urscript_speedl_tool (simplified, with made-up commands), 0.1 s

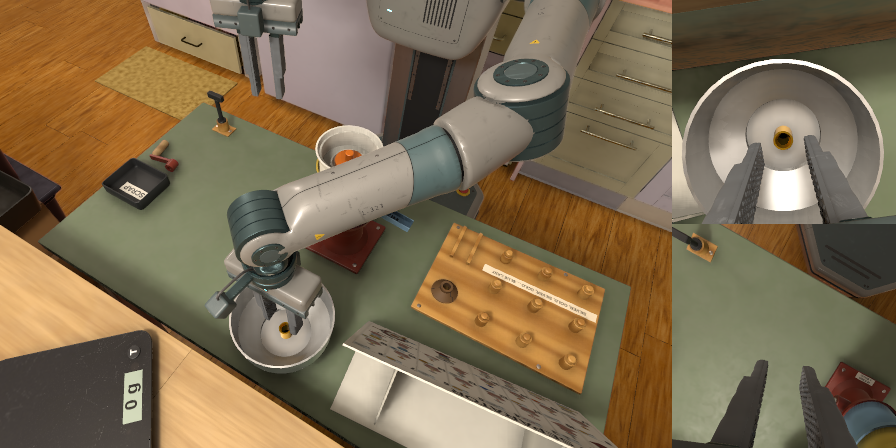R -114 475 633, 0 100 -1, 99 0 -17, 32. L -77 655 275, 0 100 0, -87 0 49, 41. Base. Camera 716, 1 82 58, 100 -2 0

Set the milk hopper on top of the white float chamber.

right: speedl(in_tool([0.097, -0.096, 0.058, 0.00, 0.00, -0.74]), a=5)
right: rq_move(191)
left: speedl(in_tool([0.000, 0.000, 0.000, 0.00, 0.00, 0.00]), a=5)
left: rq_move(174)
set_base([0.000, 0.000, 0.00])
